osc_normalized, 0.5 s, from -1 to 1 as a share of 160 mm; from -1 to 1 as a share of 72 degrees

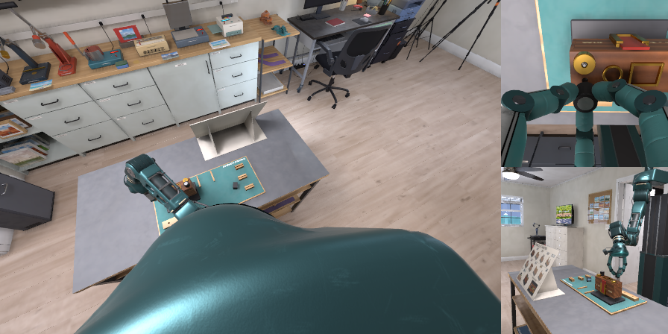R 486 269 169, -2 -1 -100, -42 -91 1, 18, tips 0 -16 152, 15 9 152, -16 9 153. Base. Camera 92 -23 858, 46 -18 -87, -35 -94 0

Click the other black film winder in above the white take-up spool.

[0.002, 0.001, -0.073, 0.000, 0.000, 0.000, 0.97, 0.000, 0.000, 0.000, 0.000, 0.000, 0.000, 0.000, 0.000, 0.000, 0.000, 0.000, 0.000]
